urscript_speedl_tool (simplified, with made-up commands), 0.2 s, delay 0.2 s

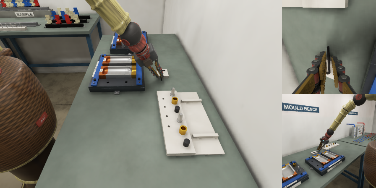R 87 433 641, 46 84 31, -87 49 -3, 12. Camera 481, 0 67 74, 100 1 0

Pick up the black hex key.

speedl(in_tool([0.029, 0.002, 0.011, 0.00, 0.00, 0.00]), a=5)
rq_move(232)
